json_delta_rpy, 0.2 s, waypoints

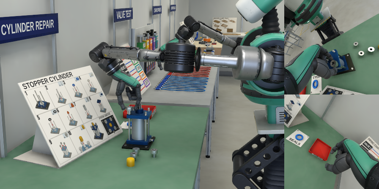R 447 -288 230, 0 0 -100, 100 -1 0, 23, tips 15 20 124, 15 73 125, 6 44 75, -10 40 66, -22 39 60. L 522 127 148, 0 0 -100, 98 21 0, 16, tips 15 -25 124, 15 -69 126, 6 -44 74, -10 -40 66, -21 -39 60. Base. Camera 178 1563 525, 20 -96 -22, -98 -20 0

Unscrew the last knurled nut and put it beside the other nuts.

{"right": {"position": {"x": -0.2, "y": -0.3, "z": -0.8}, "thumb": {"thumb_x": 0.2, "thumb_y": 0.0, "thumb_z": 0.0}, "index": {"index_x": 0.0, "index_y": -0.6, "index_z": -0.3}, "middle": {"middle_x": 0.7, "middle_y": 0.1, "middle_z": -0.4}, "ring": {"ring_x": -0.1, "ring_y": 0.3, "ring_z": -0.4}, "little": {"little_x": 0.2, "little_y": 0.0, "little_z": 0.1}}, "left": {"position": {"x": -0.7, "y": 0.6, "z": -0.4}, "rotation": {"roll": 0.0, "pitch": 0.0, "yaw": 6.2}, "grip": 0.00, "thumb": {"thumb_x": 0.0, "thumb_y": -6.8, "thumb_z": 0.8}, "index": {"index_x": 0.1, "index_y": 7.7, "index_z": 0.1}, "middle": {"middle_x": 0.0, "middle_y": -0.1, "middle_z": 0.0}, "ring": {"ring_x": 0.0, "ring_y": -0.1, "ring_z": 0.0}, "little": {"little_x": -0.2, "little_y": -0.4, "little_z": -0.2}}, "base": {"forward": 0.3, "left": -0.1, "turn_left": 0.0}}
